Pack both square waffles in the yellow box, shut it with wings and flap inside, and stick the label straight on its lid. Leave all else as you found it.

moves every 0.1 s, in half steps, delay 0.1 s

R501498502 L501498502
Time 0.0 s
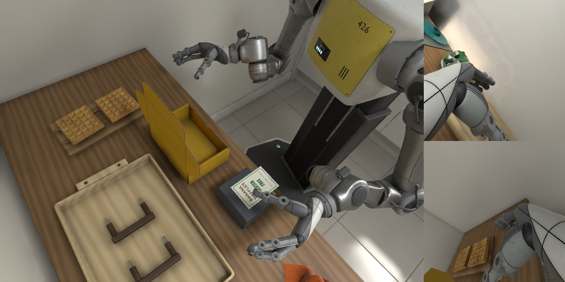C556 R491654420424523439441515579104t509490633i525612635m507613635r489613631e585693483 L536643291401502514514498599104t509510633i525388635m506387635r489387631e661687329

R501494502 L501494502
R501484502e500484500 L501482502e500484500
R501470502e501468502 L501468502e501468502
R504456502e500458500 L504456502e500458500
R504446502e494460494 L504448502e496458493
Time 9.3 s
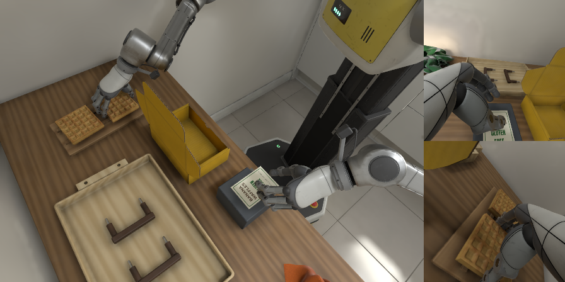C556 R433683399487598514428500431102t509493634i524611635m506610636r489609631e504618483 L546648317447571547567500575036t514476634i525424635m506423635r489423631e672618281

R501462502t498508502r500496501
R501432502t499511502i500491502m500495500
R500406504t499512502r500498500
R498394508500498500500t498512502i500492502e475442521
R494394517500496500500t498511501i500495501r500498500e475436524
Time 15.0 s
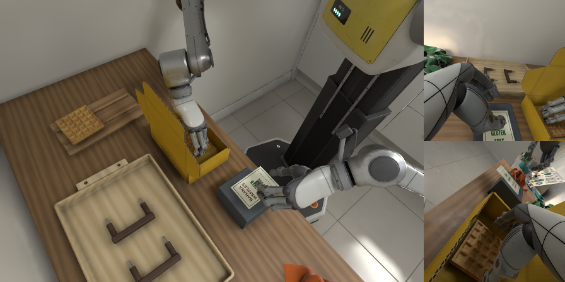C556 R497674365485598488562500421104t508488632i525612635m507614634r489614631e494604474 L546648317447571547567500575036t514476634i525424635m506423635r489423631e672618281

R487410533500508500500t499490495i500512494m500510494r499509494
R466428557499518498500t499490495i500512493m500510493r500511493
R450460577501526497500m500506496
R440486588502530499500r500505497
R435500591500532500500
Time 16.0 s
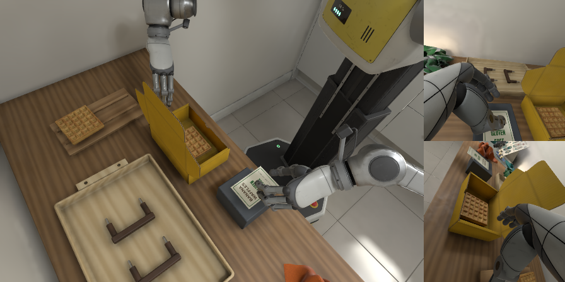C556 R468659403482598496519500402104t507476626i525627626m506626627r489628622e501589509 L546648317447571547567500575036t514476634i525424635m506423635r489423631e672618281

R413492534500538500500
R411490510500538500500
R409486483501538502500
R407484466501538502500
R406484457501538502500
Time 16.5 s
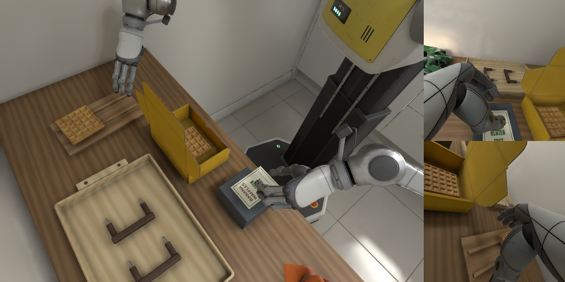C556 R444657405483598503483500401104t507476626i525627626m506626627r489628622e499591503 L546648317447571547567500575036t514476634i525424635m506423635r489423631e672618281

R407484454502538503500
R409486451500540504500
R412490444500540504500
R419498436500538504500
R427506425499538503500e482512372
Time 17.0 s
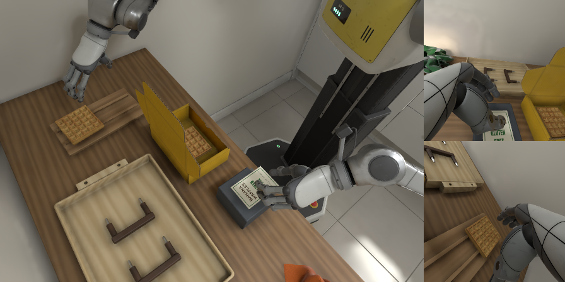C556 R419655392485598510449501414104t507476626i525627626m506626627r489628622e492596478 L546648317447571547567500575036t514476634i525424635m506423635r489423631e672618281

R439524418499536503500
R450540418500532504500
R473556444503520505500
R492558474
R502538496500502504500
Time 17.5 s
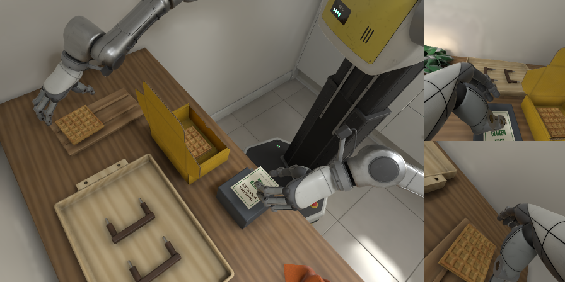C556 R407667376488598514431502428104t507476626i525627626m506626627r489628622e493601449 L546648317447571547567500575036t514476634i525424635m506423635r489423631e672618281

hold
R504500502
hold
hold
hold
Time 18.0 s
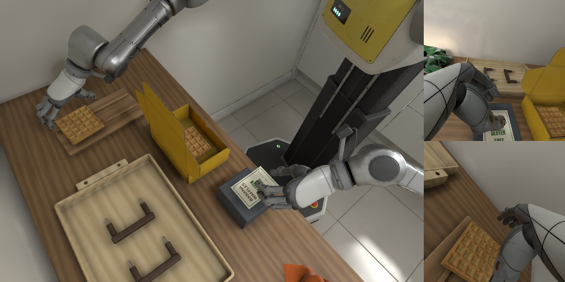C556 R408669376487598514431501428104t507476626i525627626m506626627r489628622e494602448 L546648317447571547567500575036t514476634i525424635m506423635r489423631e672618281

R503498501
hold
hold
R503520501
R503542501
R504552502
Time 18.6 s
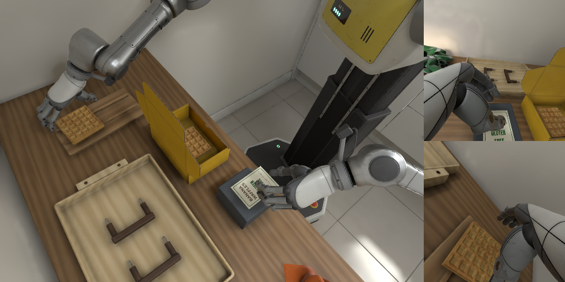C556 R408673376487598514431501428104t507476626i525627626m506626627r489628622e495604446 L546648317447571547567500575036t514476634i525424635m506423635r489423631e672618281

R502548503
R504542502
R504532502
R502516503
hold
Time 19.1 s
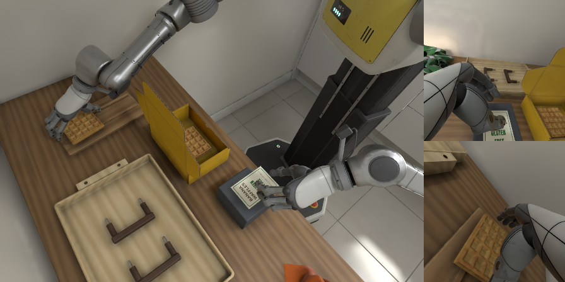C556 R408684375487598514431501428104t507476626i525627626m506626627r489628622e499608438 L546648317447571547567500575036t514476634i525424635m506423635r489423631e672618281

R503498505
R505498504
Rt500502500i500498501m500499501r500498501
Rt501506502i500494504m500495504r500494504
Rt501508504i500491506m500492506r500491506
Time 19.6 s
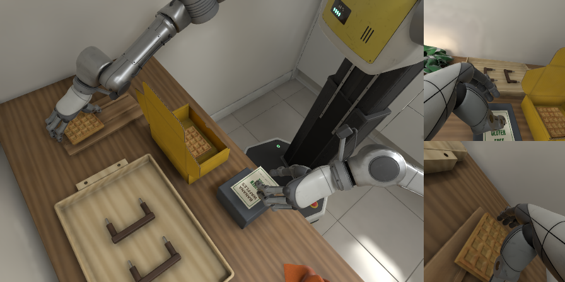C556 R408684376486598514431500428104t507479627i525625627m506625628r489626624e499608439 L546648317447571547567500575036t514476634i525424635m506423635r489423631e672618281

Rt501510506i500489507m500489507r500490507
Rt501510505i500489506m500489505r500489505
Rt500503501i500489504m500488503r500489503
Rt500499499i500499501m500489501r500489501
Rm500489500r500490500
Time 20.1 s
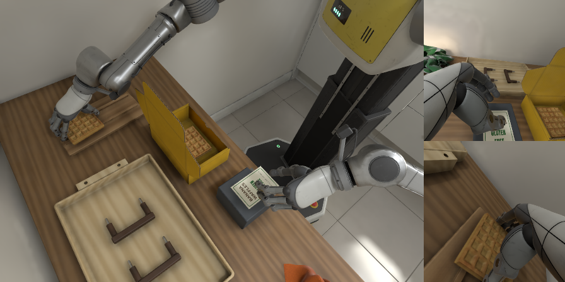C556 R408684376486598514431500428104t508485631i525613634m506609635r489609631e499608439 L546648317447571547567500575036t514476634i525424635m506423635r489423631e672618281

Rt500505501i499500500m500502500r500498500
Rt501511503i499495501m500503500r500501500
Rt501516504i500493502m500502500r500503500
Rt500512503m500497501r500498501
Rt499510502i500495502r500495501
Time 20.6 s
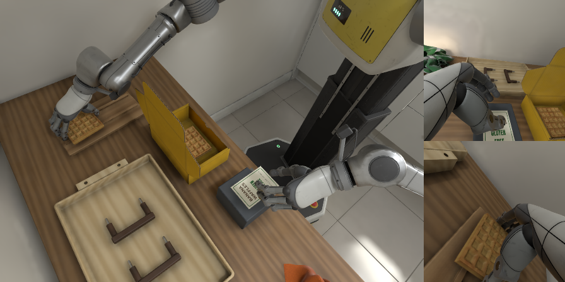C556 R408684376486598514431500428104t509490632i525613634m506609636r489609631e499608439 L546648317447571547567500575036t514476634i525424635m506423635r489423631e672618281

Rt499509502i500494502m500496500
Rt499509502r500496501
Rt499508502i500493502
Rt499514504i499489502m500492500
Rt499514503
Rt499515503
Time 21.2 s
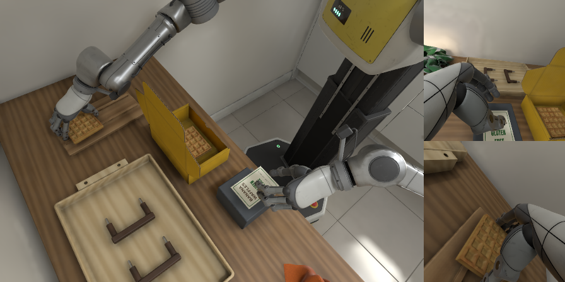C556 R407684376486598514431500428101t509490633i525608636m506606635r489606632e499608439 L546648317447571547567500575036t514476634i525424635m506423635r489423631e672618281

R505486504t499514503i500495501m500495500
R505462504t499513502m500495500
R504436507t498512502m500495500r500498500
R506414510t498511502i500495501e474464552
R514402520499496498500t497509502
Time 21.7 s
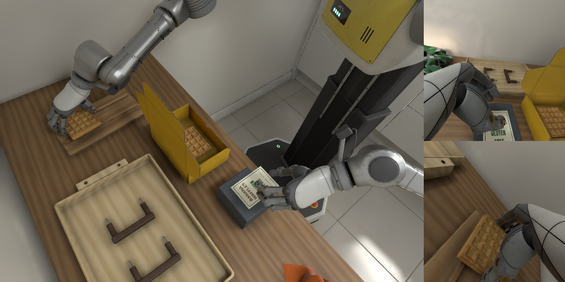C556 R408675376486598514431500428094t509495634i525606636m506604635r489605632e495604448 L546648317447571547567500574036t514476634i525424635m506423635r489423631e672618281

R524402537499490498500t497509501m500495500r500498500
R534420554499480498500t497509501
R547448570499470498500t497509501r500498500
R562474575499464498500t496508501r500497500
R572488569499462498500t496508501m500495500e510476605
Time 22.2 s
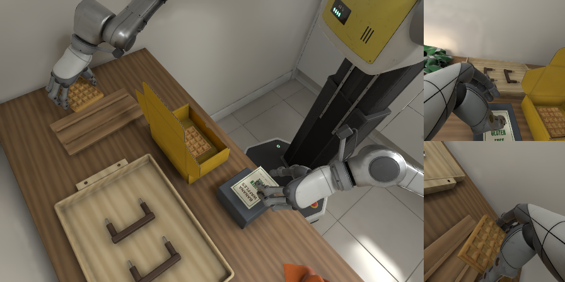C556 R417655388483598511444500417092t510496634i525605636m507603635r489603632e492597477 L546648317447571547567500574036t514476634i525424635m506423635r489423631e673618281

R580498558501462497500t496508501
R587506551501462497500t496509501r500497500
R591510547500464496500t495509501i500497500
R592510544500464496500t495509501
R593512541501462497500t495509501r501497500
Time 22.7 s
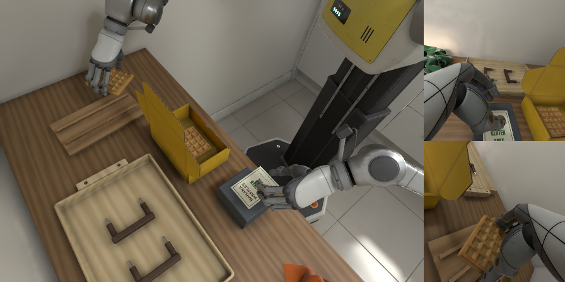C556 R439656402481598505475500403091t510496634i525603636m507602635r489602631e498592501 L546648317447571547567500574036t514476634i525424635m506423635r489423631e672618281

R593514534501462497500t495509500
R593512521501462497500t495509500
R589510502501462497500t495509500r500497500
R586510478501462497500t495509501i500496501m500495501
R581508453501464497500t495509501i500496500m500494501r500496500
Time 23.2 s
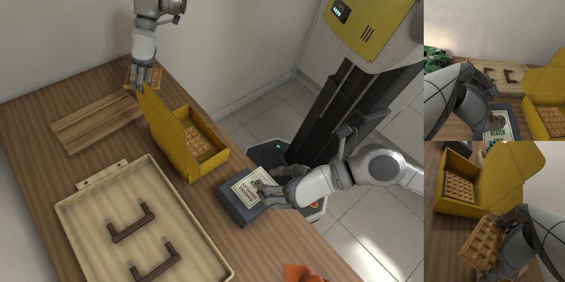C556 R462659407480598499509501400089t510497634i525603636m507602635r489601631e502590510 L546648317447571547567500575036t514476634i525424635m506423635r489423631e672618281

R576506431499466498500t496510501
R569506419499466498500t496510501i500498500m500495500e471512438
R566504414499468498500t496511501m500496500
R563502413499470498500t496510501
R564502415500470500500t496510501
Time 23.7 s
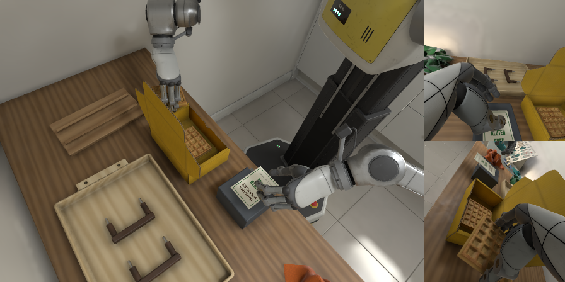C556 R481661387482598493539500408088t510497634i525602636m507601636r489601631e496594494 L546648317447571547567500575036t514476634i525424635m506423635r489423631e672618281

R565504416500470500500t496510501r500496501
R559502422500472500500t496510501
R550502434499476498500t496510501
R535500457499484498500t496510501r500498500
R517498481t496510501
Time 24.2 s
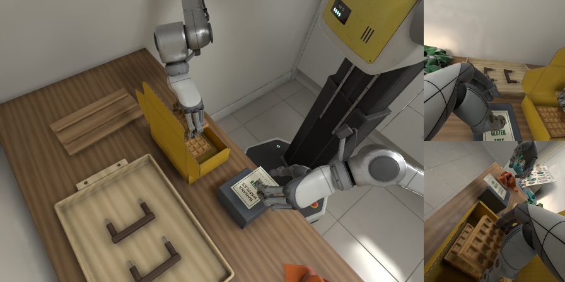C556 R496663366485598489561500421088t510497634i525602636m507601636r489600632e492597475 L546648317447571547567500575036t514476634i525424635m506423635r489423631e672618281

Rt496509500
R500498504t495509500
Rt495509500
Rt496510501i500497500m500495500
Rt496510501r500497500
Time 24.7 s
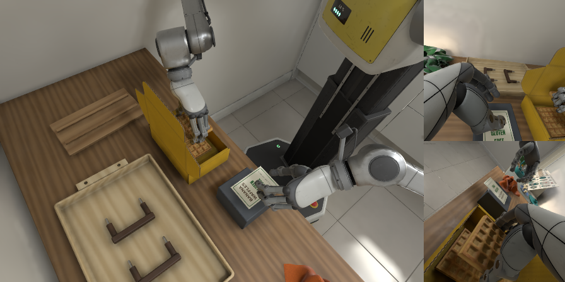C556 R497663365485598489562500422088t510497634i525602636m507601636r489601632e492598474 L546648317447571547567500575036t514476634i525424635m506423635r489423631e672618281

Rt496510501m500494500
R500498504t496510501
Rt496510501
Rt496510501m500495500
R501498502t496510501
R501504502t496510501
R501530502t495510501
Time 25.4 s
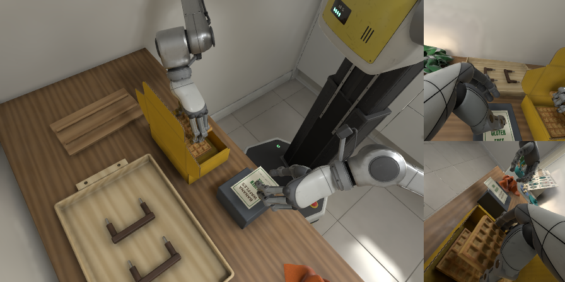C556 R496663365485598488562500421087t510497634i525601636m507600636r489600632e492598474 L546648317447571547567500575036t514476634i525424635m506423635r489423631e672618281

R502560503t495510501
R502570503t496510501
R502566503t496510500
R501552502t496510500
R502538503t495510500
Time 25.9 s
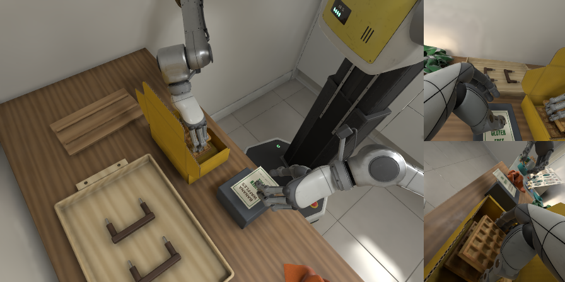C556 R497679365486598489562500422087t510498634i525601636m507600636r489600632e496607472 L546648317447571547567500575036t514476634i525424635m506423635r489423631e672618281

R504520502t495510501
Rt495510501
Rt495510501
Rt495510501
Rt496508500m500496500
Rt499503500i500499500m500499500r500499500
R499496503t500499500i500501500m500501500r500501500
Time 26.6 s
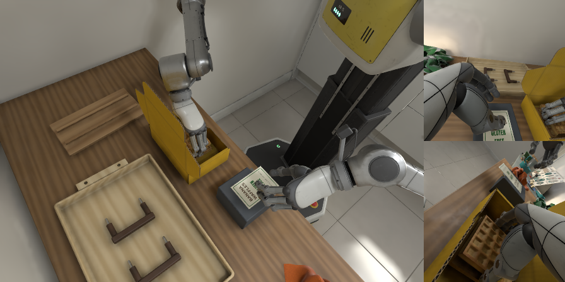C556 R497683365485598488562500421088t510497634i525601636m507601636r489600632e496609472 L546648317447571547567500575036t514476634i525424635m506423635r489423631e672618281

hold
R501494502i500501500m500501500r500501500
Rt500500501i500501500m500501500r500501500
R501492502t500498500i500503500m500503500r500503500
R502476503t499495499i500505501m500510500r500507500
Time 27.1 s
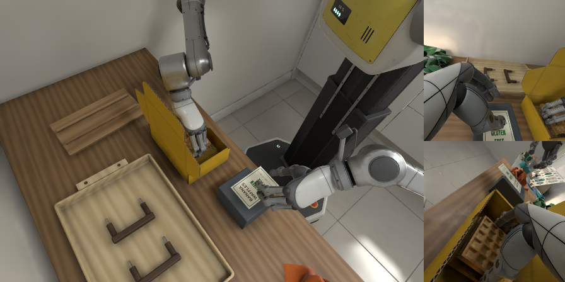C556 R497682365485598489562500421094t509493634i525604636m507603636r489603632e496608472 L546648317447571547567500575036t514476634i525424635m506423635r489423631e672618281

R505456504t499491496i500511498m500514498r500515498e488472503
R508436507t498487494i500512496m500513496r500515496
R510422510t499488494i500513494m500511494r500513495
R512420514t499493496i500509495r500507496
R511428512t500499499r500504497
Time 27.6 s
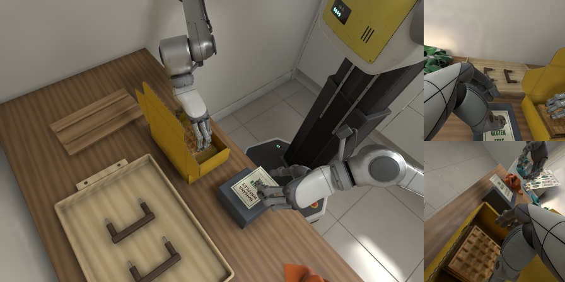C556 R498665366485598488562500421104t508479627i525621630m507621631r489622627e493599476 L546648317447571547567500575036t514476634i525424635m506423635r489423631e672618281

R508458507
R504484502
hold
R501498502
B499500501
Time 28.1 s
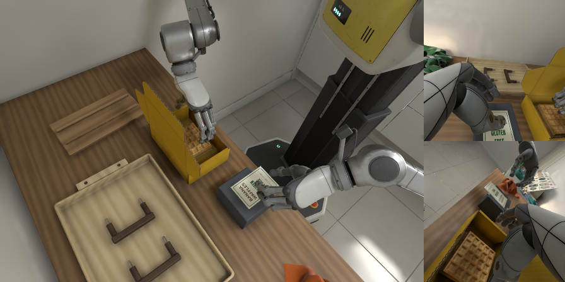C556 R499660367485598488562500421104t508480628i525622629m507623630r489623625e492596477 L546648317447571547567500575036t514476634i525424635m506423635r489423631e672618281

B491499508
B476496521
B462493534
L514492508499500503500 B453491542
B451491543
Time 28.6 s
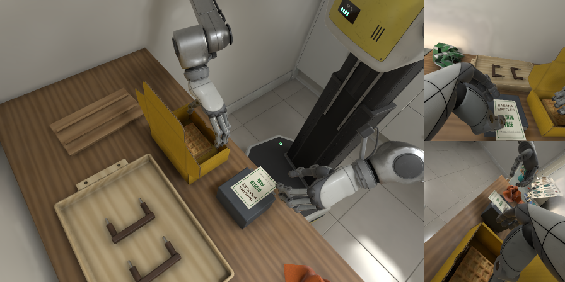C556 R516659364486598487569500427104t508480628i525622629m507623630r489623625e499596473 L568648318443571542560500580036t514476634i525424636m506423635r489423631e697617294

B457493537
B471495526
B487498513
hold
hold
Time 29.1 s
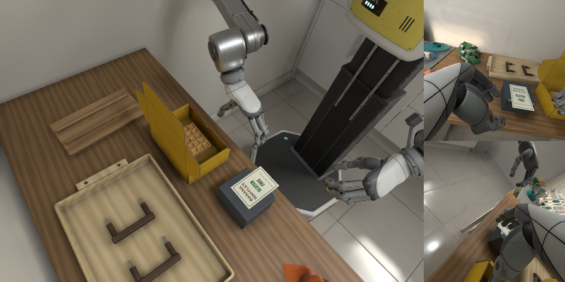C556 R532660362487598486574500433104t508480628i525622629m507623630r489623625e506596469 L587648321440571537553500585036t514476634i525424636m506423635r489423631e717618307

hold
hold
hold
hold
hold
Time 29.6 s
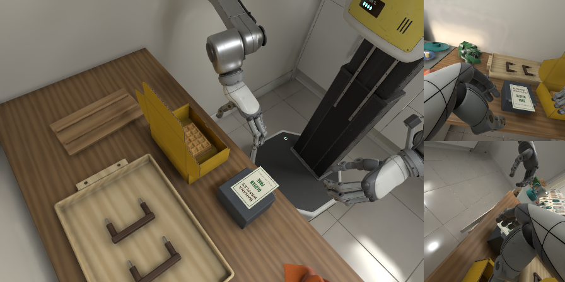C556 R532659363487598486574500433104t508480628i525622629m507623630r489623625e506596470 L587648321440571537553500585036t514476634i525424636m506423635r489423631e717618307

hold
hold
R495488512490504506500t500502501i499497501m500498501r500499501 L494488506500502500500
R487478521480510514500t501505503i499494503m500494503r500495503 L482478506499506498500
R473468537469518518500t501508505i500491505m500491505r500492505 L465472507497510499500
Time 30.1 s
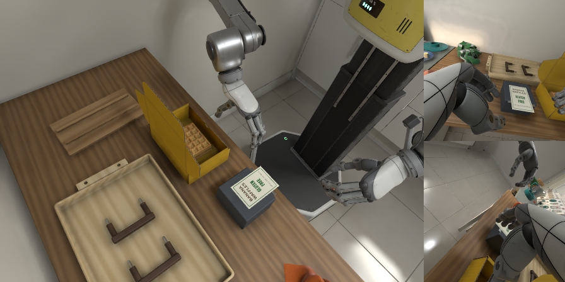C556 R530657364482596480572499431104t508482628i525620630m507620631r489622626e507597475 L584646321441571539555500584036t514476634i525424636m506423635r489423631e714617305

R457464546461528520500t501510505i500490505m500489504r500490505 L450470501497510499500
R439464554455536519500t500502501i500489504m500489503r500489503 L439472498499510498500
R426466559455542514500t500503501i500489502m500489501r500489501 L434478494498512497500
R414470563459548505500t501504501i500491500m500490500r500490500 L435484491499510498500e425490458
R406474566463552496500t501508502i500491500m500490500r500490500 L434488490497510499500
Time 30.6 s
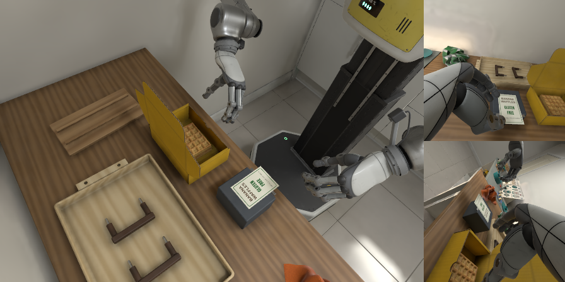C556 R512647376460581458546478414097t509490633i525603636m507603635r489605631e521612506 L568641320446572543563500578036t514476634i525424636m506423635r489423631e697615293

R400480562465554488500t502510501i500491500m500490500r500490500 L434492490497508499500
R396484560468554481500t501509500i500490500m500489500r500489500 L433494488499508498500
R395486554475552473500t501509500i500490500m500489500r500489500 L433496488500508500500
R396488548478548466500t501509500i500489500m500489500r500489500 L433498488498508501500
R401490541481544458500t502510500i500489500m500489500r500489500 L436500489497508499500e432496486
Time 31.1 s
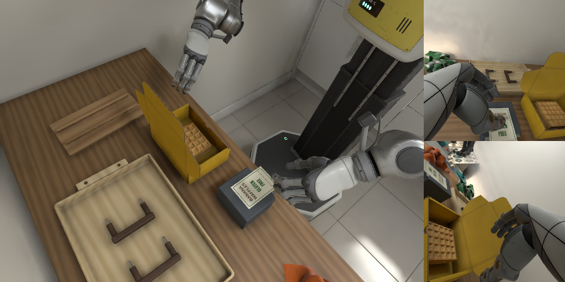C556 R485643391458580457496451413067t511504634i525588636m507587635r489589631e537626516 L550640317451573547569500572036t514476634i525424636m506423635r489423631e678615287

R407492535483542454500t502510500i500489500m500490500r500489500e503520477 L436502489499508498500e432492486
R410494529485538451500t502510500i500495500m500495500r500495500e488506472 L434502490500506500500e432496491
R418496522487532445500t502511500i500496500m500497500r500496500e471488470 L435504491498506501500
R425496513490528443500t502511500e457472469 L435504491498508501500
R431498505491524440500t500502500i500496500m500498500 L433506492500508500500
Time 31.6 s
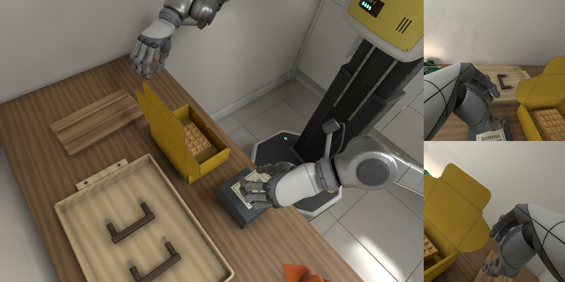C556 R463643398486589456446456428041t514521634i525577636m507577635r489578631e532624510 L532641315455574550575500567036t514476634i525424636m506423635r489423631e660613285

R440500495491518440500t500499500i500499500m500499500 L434506494500508500500
R449502488493514439500t500501500 L435506496498508501500
R460502482493510439500i500500499 L439506498498506501500
R470502476493506444500t501508499i500497499m500498500 L443506501500506500500
R483502475496504456500t500502500i500501500m499500500 L454506501500506500500
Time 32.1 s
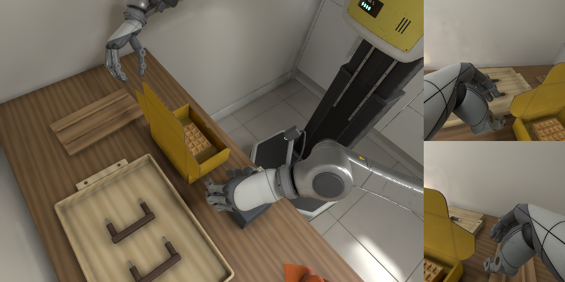C556 R451644393530581449423489438036t514524634i525575635m507576635r489578631e519615497 L514644314459574554579500561036t514476634i525424636m506423635r489423631e643612286

R492500479496502470500t500501500m500501500 L469502502498504501500
R500498488497500483500 L486500504498502501500
hold
hold
hold
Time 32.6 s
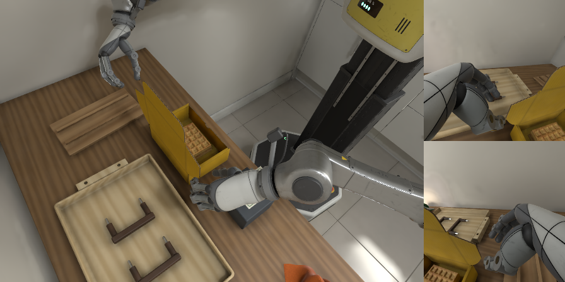C556 R451644390542574447421500438036t514525634i525577635m507577635r489578631e516613492 L509644314461574554581500559036t514476634i525424636m506423635r489423631e639611287

L502498499
hold
hold
R504498500
hold
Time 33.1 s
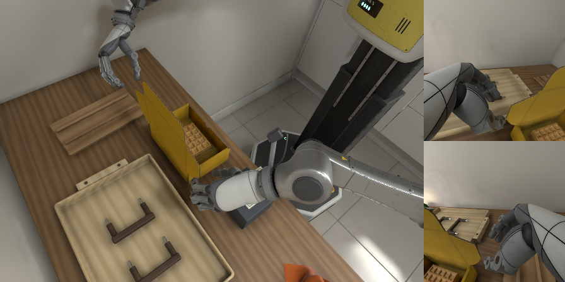C556 R450644390541574447421500438036t514525634i525577635m507577635r489578631e516613491 L509644314460574554581500559036t514476634i525424636m506423635r489423631e639611287

hold
hold
R513502486t500503500i500497500m500497500r500497500 L493504516500498500500t501496500i500504500m500503500r500504500
R525508472500502500500t501504500i500495500m500495500r500496500 L483508531t501495500i500505500m500505500r500505500
R531510466i500495500r500496500 L478510538500496500500t501495500i500505500r500505500
R530510464t501504500i500495500m500495500r500496500 L477510536500496500500t501496500i500505500m500505500r500505500e467520523
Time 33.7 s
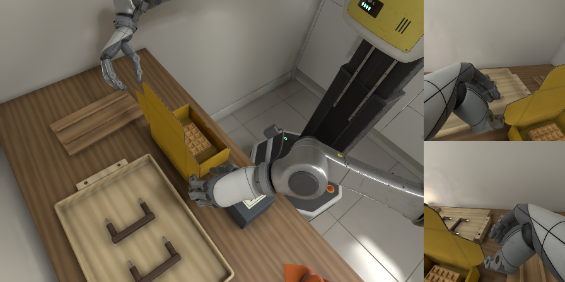C556 R454646386541574447421500439029t515528634i525573635m507574635r489575631e517615490 L507645318460574554580500560029t515472634i525428636m506426635r489427631e635615290

R529510467i500496500m500496500r500496500 L479510535500496500500i500502500m500501500e467518523
R529508470t500503500r500496500 L481508532t501484496i499509498m500504499e471516521
R519504480t500501500m500499500 L491504521t500499500i500501500m500502500
Rt500506499i500496499m500498499 Lt500493498i500505499m500503499
Rt500501500i500499500m499500500 Lt499506502i501496501m500500501
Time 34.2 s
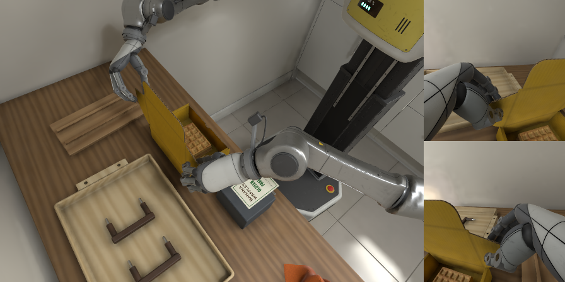C556 R459648379541574447421500439021t515531634i525569635m507569635r489569631e518618488 L502648325459574553579500562014t516463633i524434635m506431635r489431631e630618294

Rt500502500i500498500m500499500
Rt500499501i500502501m500501501
Li500499500
Rt500499500i500502500 Lt500501500
L503498498
hold
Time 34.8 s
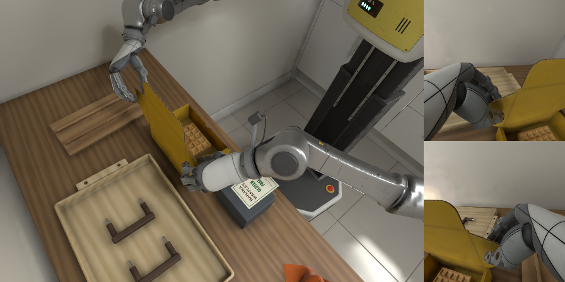C556 R459648379541574447421500439020t516533634i525568636m507569636r489569631e518618488 L502648325459574553579500562020t516467634i525431635m506431636r489431631e630618294

hold
hold
Rt500503500i500496500m500496500r500498500 Lt501496500i500503500m500504500r500504500
Rt501504500i500495500m500494500r500496500 Lt501495500i500505500m500506500r500505500
Ri500495500 Lr500505500
Rt501504501i500494500m500494500r500496500 Lt501496500i500505500m500506499r500505500
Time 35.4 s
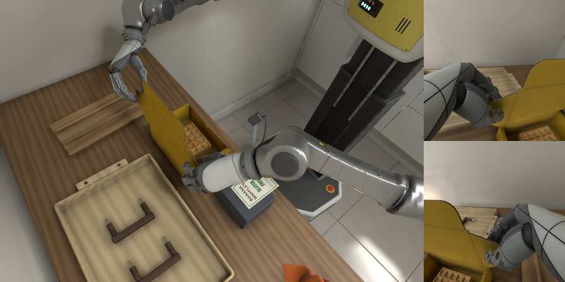C556 R459648379541574447421500439012t516536634i525564636m507564636r489566631e518618488 L502648325459574553579500562011t516463634i525436635m506436636r489435631e630618294

Ri500495500m500494500r500496500 Lt501496500i500505500m500506499r500505500
Rt501504500i500494500m500494500r500496500 Lt501496500i500505500m500505500r500505500
Rt501506500i500494500m500494500r500496500 Lt501496500i500505500m500504500r500505500
Rt501506500i500495500r500496500 Lt501496500i500505500m500504500r500505500
R505498501500508500500t500502499i500498499m500498499r500496500 L505498504500492500500t500498499i499501499m500501499r500506500
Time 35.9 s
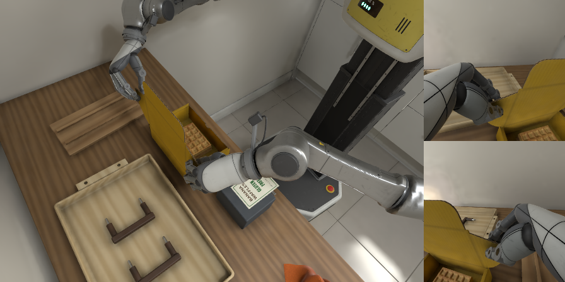C556 R459648379541574447421500439000t517540635i525557636m507557637r489560631e518618488 L502648325459574553579500562001t517459635i525442636m506442636r489442632e630618294

R512498505500518500500t500505498i499497498m500497498r500493500 L508498507500482500500t501494498i499502499m500501499r500504500
R516498507500526500500t501509496i499495497m499496497r500492500 L511500512500472500500t501489496i499504498m500502499r500502499
R518498508500532500500t501513496i499494498r500495500 L512498514500466500500t501488496m500502499r500503499
R517498506500536500500t501513495r500498499 L513498515500464500500t501488496i499504498m500503499r500504498
R518498503498536501500t501513496i499496499r500497499 L512500516501464502500t501488496r500504498
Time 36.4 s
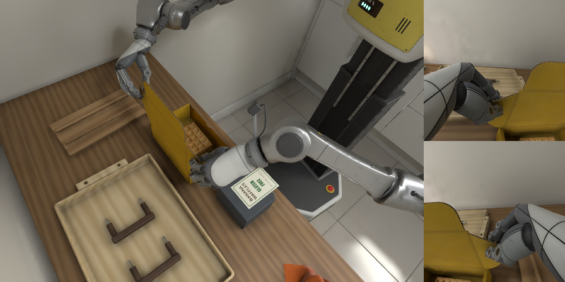C556 R461648381527575439408500460000t517540635i525555635m506556635r489556632e525626492 L504648327447575541561500579000t517459634i525444635m507443635r489443633e631629302

R520500502497536499500t501513496r500496498 L509500516500462504500t501488496r500505498e483540547
R522500501496536498500t501512496r500496498 L509500516500462504500t501488496r500504498
R521500500495536499500t501512496r500495498 L508500518502464503500t501488496
R521500497496536500500t501512496r500496498 L507500519502464503500t501488496
R521500497496536500500t501512496 L505500520502462503500t501489496i500504499
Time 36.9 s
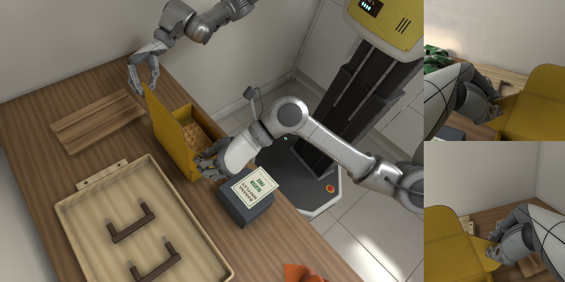C556 R464648382505573431400500492000t517541634i525556635m506556635r489556632e537640488 L506648329435573522532500595000t517458634i524443635m507443635r489443632e627638314

R522500494495536499500t501512496 L503500521502462503500t500489497
R524502493495536499500t501512496 L502500524501462506500t500489497e464518558
R527502491494534501500t501512496m500497499 L503502529500464507500t500489497e464514558
R531502486492534502500t500512496i499495498 L499502531501464509500t500489496e462514561
R533502481489534502500t500511496i498494497r500498499 L493502536500466512500t500490497i499506498r500502499e459510565
